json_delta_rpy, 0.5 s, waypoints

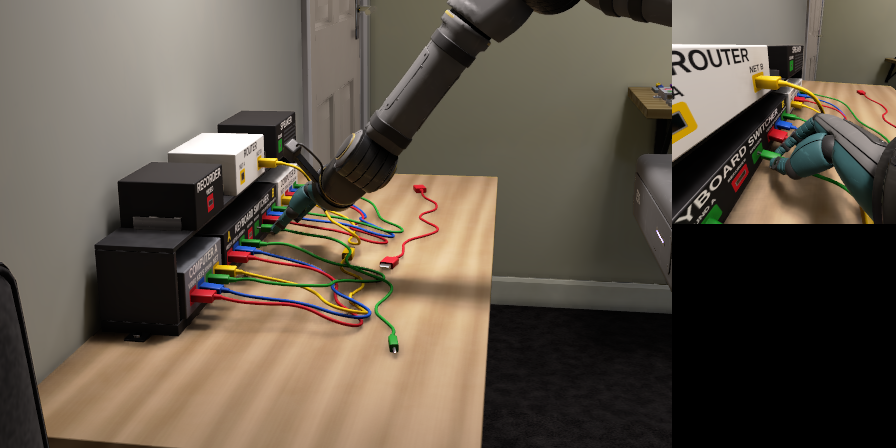R 641 -230 798, 72 0 -69, -1 -100 0, 0, tips 13 32 104, 13 48 105, 6 37 54. Base. Camera 335 1009 1165, 17 -95 -28, -98 -17 -1

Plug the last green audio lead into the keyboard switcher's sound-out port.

{"arm": {"position": {"x": 7.1, "y": 4.3, "z": 0.6}, "thumb": {"thumb_x": 5.1, "thumb_y": 32.7, "thumb_z": -17.9}, "index": {"index_x": 7.0, "index_y": -31.0, "index_z": -19.0}, "middle": {"middle_x": 0.0, "middle_y": 0.8, "middle_z": -1.3}}}
